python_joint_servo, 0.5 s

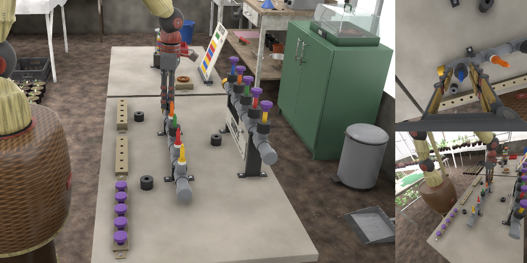R joints -32 14 34 92 0 41 -137, 496 290 107, -1 -1 -100, -20 -98 1, 46. Torso joints 249. Camera 505 -1079 697, 6 89 -46, 100 -5 4
arm.servo_j([-0.555, 0.244, 0.590, 1.606, 0.000, 0.709, -2.388])
arm.gripper.move(0.046)
torso.move(0.249)

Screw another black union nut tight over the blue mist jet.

arm.servo_j([-0.555, 0.243, 0.590, 1.607, 0.006, 0.708, -2.815])
arm.gripper.move(0.028)
